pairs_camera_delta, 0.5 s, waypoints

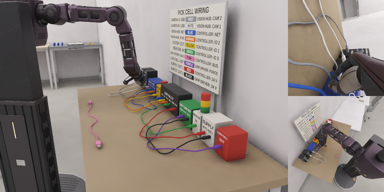R 3 -45 1386, 58 71 39, -26 -28 92, 0, tips 13 30 104, 14 48 105, 5 37 63, -8 34 55, -18 33 50. Base. Camera 417, -2 -95 -30

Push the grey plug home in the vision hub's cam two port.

position x=+9 y=+1 z=+2 grip=+1 thumb thumb_x=+0 thumb_y=+0 thumb_z=+0 index index_x=+0 index_y=+0 index_z=+0 middle middle_x=+0 middle_y=+0 middle_z=-1 ring ring_x=+0 ring_y=+0 ring_z=+0 little little_x=+0 little_y=+0 little_z=+0 | base forward=+0 left=+0 turn_left=+0.0
